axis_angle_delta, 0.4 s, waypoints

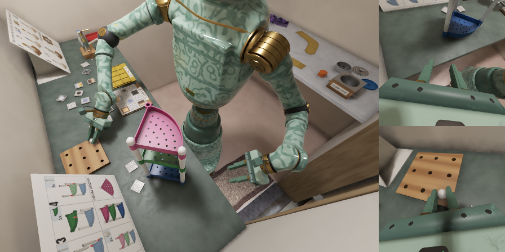R 621 -181 36, 74 22 -63, 28 -96 -1, 21. L 310 392 118, 53 -49 -69, -71 -70 -5, 40. Base. Camera 587 415 754, -41 -38 -83, -71 70 3

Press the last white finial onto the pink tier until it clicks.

right position: -0.2 0.1 3.0; rotation: 0.56 -0.75 -0.35 0.1; gripper: 1.2
left position: 0.0 0.0 0.0
base: 0.0 0.0 0.0
